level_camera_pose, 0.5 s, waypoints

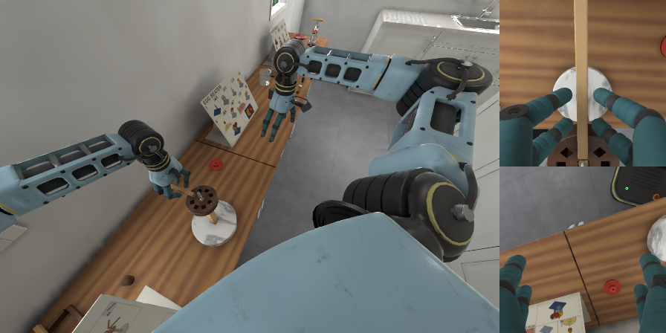R 104 404 467, 0 100 -1, -65 -1 -76, 112, tips 18 -66 131, 19 67 131, -19 66 131, -19 -66 131. L -236 483 261, 0 100 1, 41 -1 91, 21, tips 19 18 131, 19 -19 131, -19 -18 131, -19 18 131. Base. Camera 743, 0 81 58, 100 0 0
R526601367500600499435499424112t500500500i500500500m500500500r500500500 L441621315500600501541499591021t500500500i500500500m500500500r500500500 B500500500

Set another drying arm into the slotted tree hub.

L435614309500600501541499591020
